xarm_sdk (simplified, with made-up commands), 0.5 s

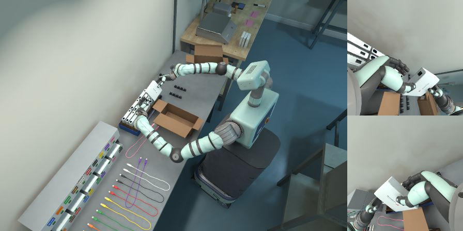R 641 172 231, -13 97 -19, 88 3 -47, 18, tips 13 23 104, 20 54 105, 5 54 105. L 625 290 212, 13 -97 18, -88 -3 47, 32, tips 13 -17 105, 20 -62 105, 6 -62 105. Base. Camera -84 922 1348, 35 -46 -81, -77 -64 3
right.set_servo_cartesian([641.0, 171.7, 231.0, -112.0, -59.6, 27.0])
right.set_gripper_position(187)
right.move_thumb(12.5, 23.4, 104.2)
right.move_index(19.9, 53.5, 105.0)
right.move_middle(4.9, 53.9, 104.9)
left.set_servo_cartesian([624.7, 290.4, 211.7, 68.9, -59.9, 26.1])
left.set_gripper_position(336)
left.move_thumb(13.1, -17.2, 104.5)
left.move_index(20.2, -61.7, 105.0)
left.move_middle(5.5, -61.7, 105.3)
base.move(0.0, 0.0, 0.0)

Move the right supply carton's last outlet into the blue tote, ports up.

right.set_servo_cartesian([640.9, 170.9, 231.3, -111.9, -59.6, 26.9])
right.set_gripper_position(32)
right.move_thumb(14.4, 38.2, 100.1)
right.move_index(18.9, 45.9, 102.5)
right.move_middle(4.7, 48.0, 102.8)
left.set_servo_cartesian([624.3, 278.7, 209.5, 65.4, -59.7, 30.2])
left.set_gripper_position(340)
left.move_thumb(13.1, -17.3, 104.5)
left.move_index(20.1, -61.4, 105.1)
left.move_middle(5.5, -62.2, 105.3)
base.move(-0.1, 0.0, 0.0)
